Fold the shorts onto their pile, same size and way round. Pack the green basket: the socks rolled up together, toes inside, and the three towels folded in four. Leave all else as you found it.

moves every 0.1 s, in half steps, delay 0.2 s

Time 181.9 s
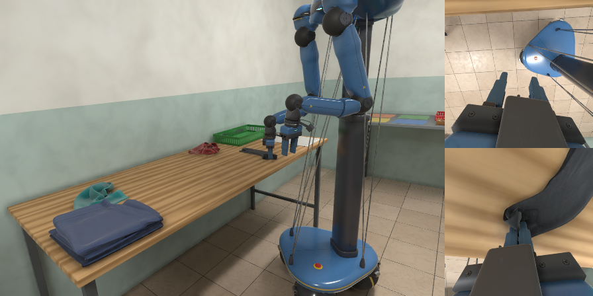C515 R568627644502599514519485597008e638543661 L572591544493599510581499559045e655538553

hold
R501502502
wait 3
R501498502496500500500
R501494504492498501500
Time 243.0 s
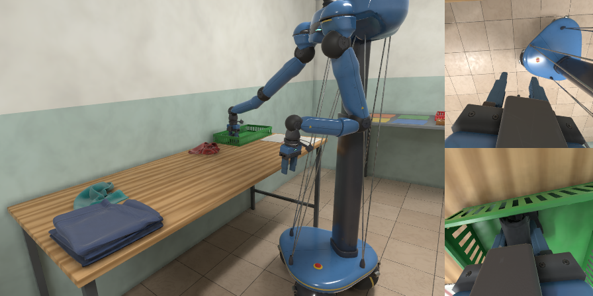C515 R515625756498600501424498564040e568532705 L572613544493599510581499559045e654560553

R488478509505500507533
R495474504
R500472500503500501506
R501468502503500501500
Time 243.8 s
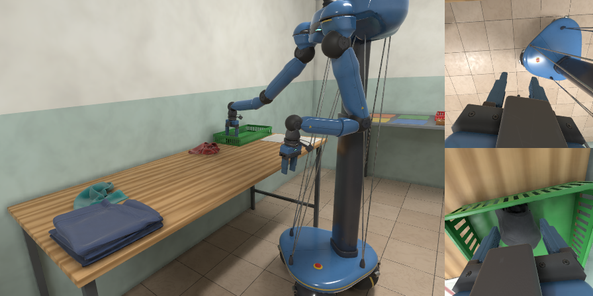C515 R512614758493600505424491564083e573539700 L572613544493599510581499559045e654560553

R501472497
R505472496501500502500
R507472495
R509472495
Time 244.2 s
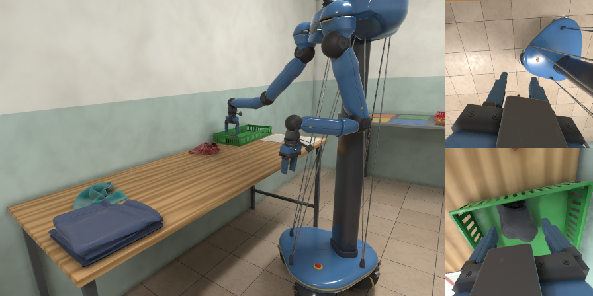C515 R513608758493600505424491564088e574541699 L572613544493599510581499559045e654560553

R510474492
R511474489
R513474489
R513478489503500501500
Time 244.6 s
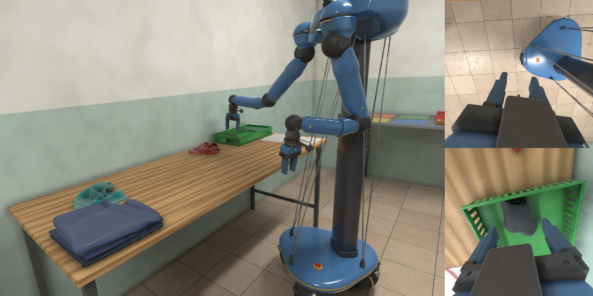C515 R515602756492599506424490564088e577544696 L572613544493599510581499559045e654560553

R510482492
R508488493
R503492497
R502498499
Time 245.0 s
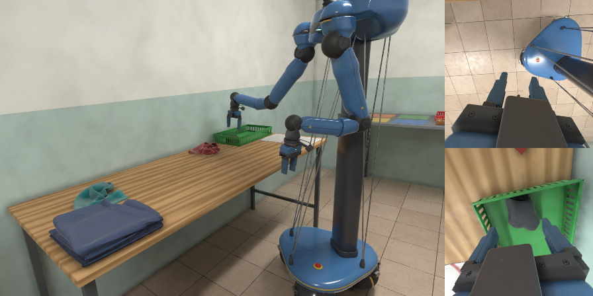C515 R517597754491599507424489564088e579547694 L572613544493599510581499559045e654560553

hold
hold
hold
R505498485 L494496500500504500500
R508498469499502503496 L483492500500510500500
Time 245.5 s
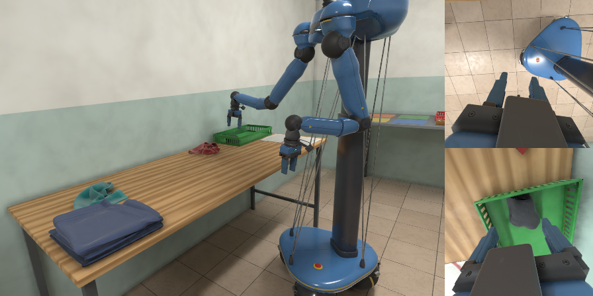C515 R517597754491599507424489564088e579547694 L572613544493599510581499559045e654560553

R512500451 L472490500498518501500
R516500434500502504492 L466486500498524501500
R521500420500502504500 L458482501498528501500
R524500410498502505489 L451482501498530501500
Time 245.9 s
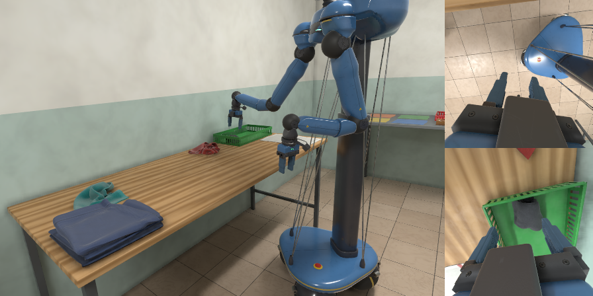C515 R520596746490599507425488565088e584553687 L567612544494599510586500551045e648562551

R523500408498504505500 L448482502496532500500
R521500407500504504496 L448482504496532500500
R521502407500502504500 L448482504498530501500
R521502407498502505496 L451484505498530501500
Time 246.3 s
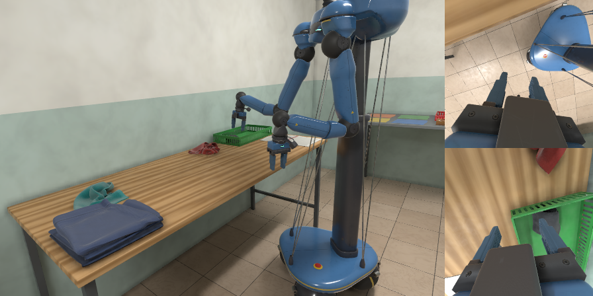C515 R525596726486599507427485567073e595561673 L557608544496600509596501529045e635566548

R523500406 L451486505498528501500
R521500407499502503497 L450486508498528501500
R520500405499504503500 L450488510498528501500
R520500405498504501497 L450490510498528501500
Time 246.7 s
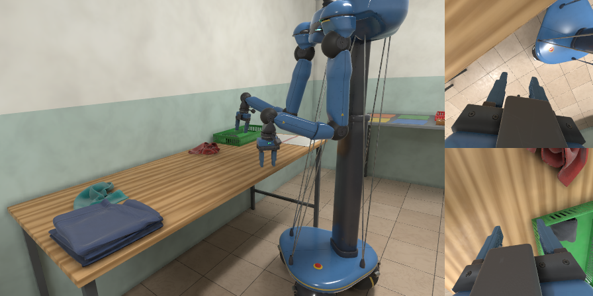C515 R530596705483598507429483568066e606566662 L545604546498600508600502507045e622567547

R519500408 L452492509498526501500
R518502406498502501497 L453494511498526501500
R518502406 L452496514498526501500
R516502406496502500500 L452494514496526501500
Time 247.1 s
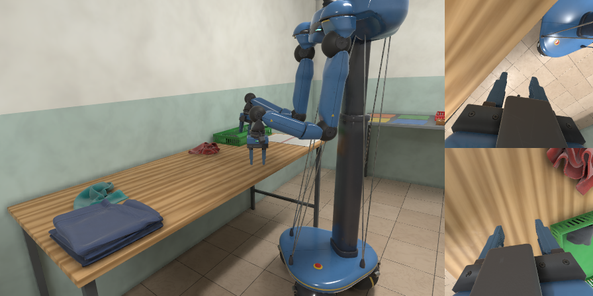C515 R534596684482598507431483570060e617567655 L535603548499600506599502485045e610566546

R516502405496504500500 L452494514496526501500
R516504405496504500495 L452496516498524501500
R516504405496502500500 L452496516498524501500
R514504405494502500497 L452496516499526503500
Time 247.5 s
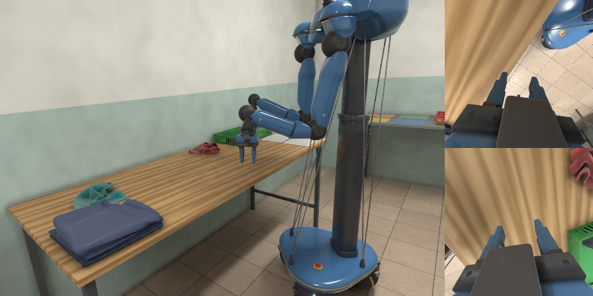C515 R538597663482598506432484572056e624567654 L524602551500600504594501466045e599564547

R513506403493502498500 L451496516499526503500
R513506403493502498500 L451496518498524501500
R512504401493502498500 L452496520498524501500
R512506401493502498495 L454496519498524501500
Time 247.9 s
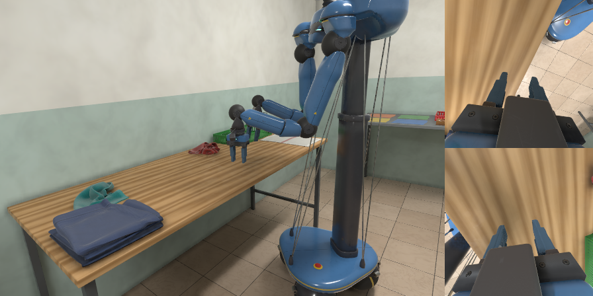C515 R542598642483599503434487574052e626567656 L513601554500600503585501448045e589561549

R512506401493502498500 L452496520498526501500
R511506404492502496500 L454498519498524501500
R509506416492500496500 L460498519498520501500
R507504431493500498500 L468498516499516503500
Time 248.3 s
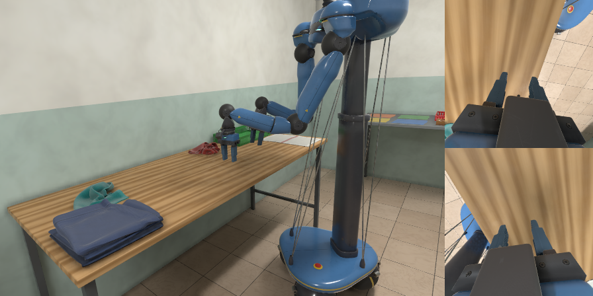C515 R545599621484599499435490575047e621567655 L502600559501600501574500433045e579557551

R503502452 L478498510499512503500
R503502469497500499497 L488500507500508500500
L493498505
R500500496
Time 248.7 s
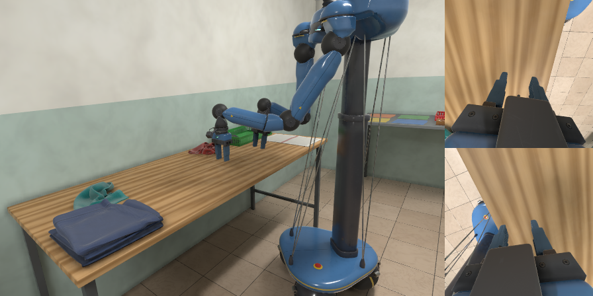C515 R547600607485599496435494576047e618567653 L496600562500600500566500425045e574554552

hold
hold
hold
hold
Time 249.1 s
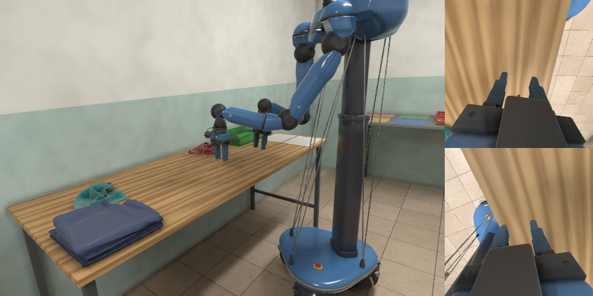C515 R547600606486599495435494576044e617567653 L495600562500600500565500424045e574553552

B500499498
B500498493
B501496486
L501500502 B501494478
B501492471
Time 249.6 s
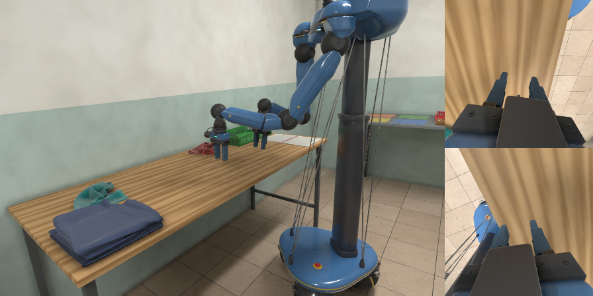C515 R547600609486599495437494577044e618567654 L494600566500600500564500423045e572554555

B502490464
B502488457
B502486451
B502485446
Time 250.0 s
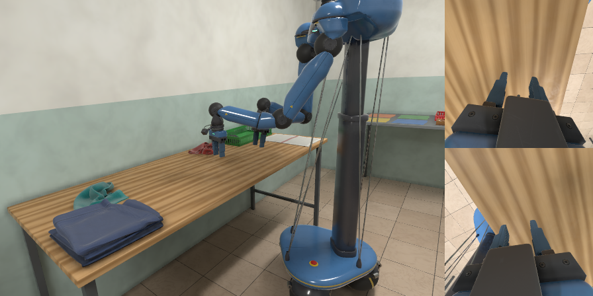C515 R547600623485599497445494584044e624567661 L491600586500600500555500416045e567554567

R501498502 B502484440
B502482435
B503481431
B503480427
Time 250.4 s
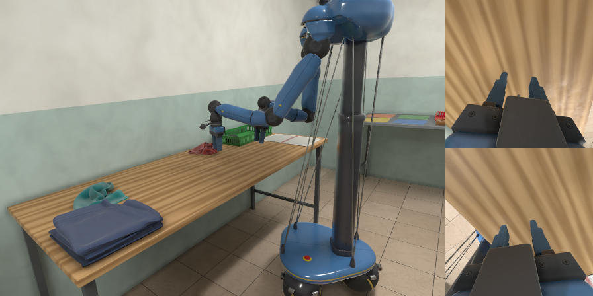C515 R552600647485599500462494592044e634567670 L490600621500600500539500408045e561554588

B502479423
B502478421
B503478420
B503477418
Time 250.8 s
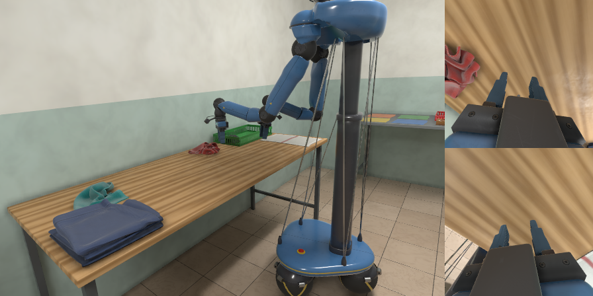C515 R563600672485599503481494598044e645567677 L496600659501600500519500402045e559554608

B503477418
B502477419
B502478419
B503478421
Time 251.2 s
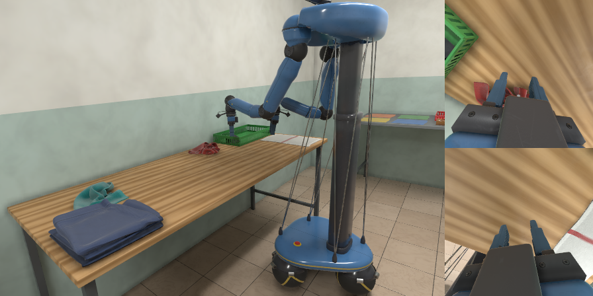C515 R585600703487599507509495599044e668567684 L518600709501600500491500400045e565554646

B503479423
B502480426
B502481429
B503482434
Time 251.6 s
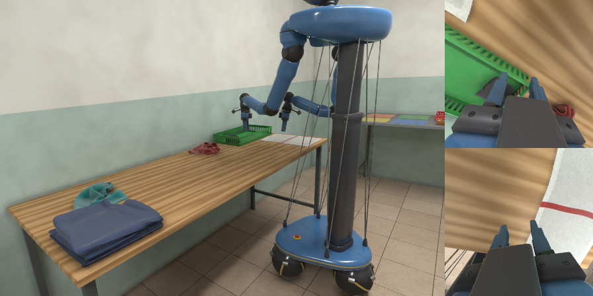C515 R610600722488599510533495594044e686567684 L547600745500600500467500405045e577554672

B503483439
B502484444
B502486450
B502488456
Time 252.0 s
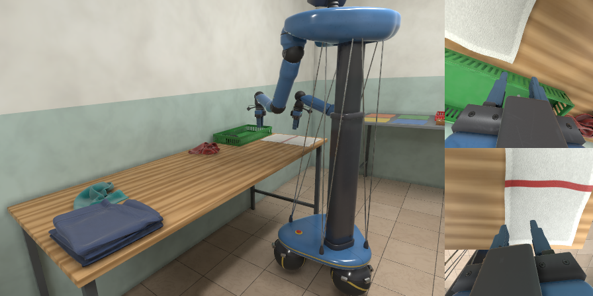C515 R631600732490599512549495587044e697567683 L572600765500600500452500413045e588554686

B502490462
B501492469
B501494476
B501495484
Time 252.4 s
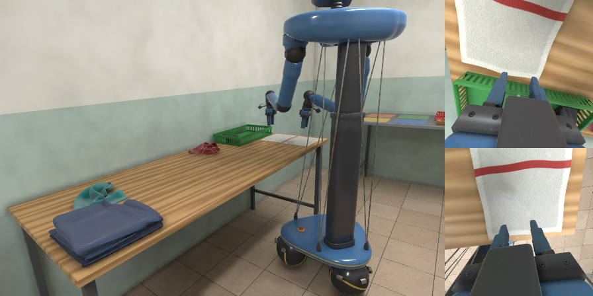C515 R649600738492599513560495580044e709567679 L595600779500600500440500420045e602554700

B501497491
hold
hold
hold
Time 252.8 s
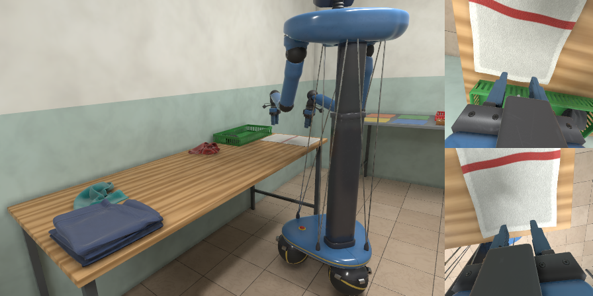C515 R653600739492599513563495578044e712567678 L601600782500600500437500422045e605554703

hold
hold
hold
R502506499497500499500 L501506502
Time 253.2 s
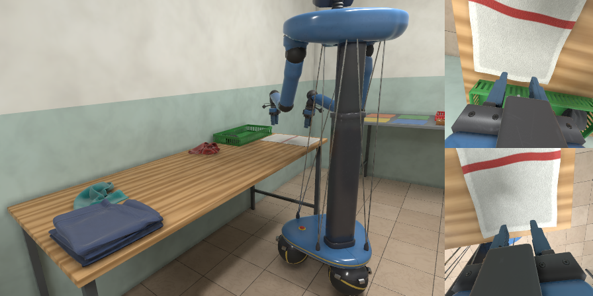C515 R653600739493599513563494578044e711567678 L600600781500600500437500422045e605554703

R500514500495502498500 L501514502500502500500
R499522498494502496500 L501522504
R499530498492502496500 L502530506500502500500
R501536497490504497500 L503534507500504500500
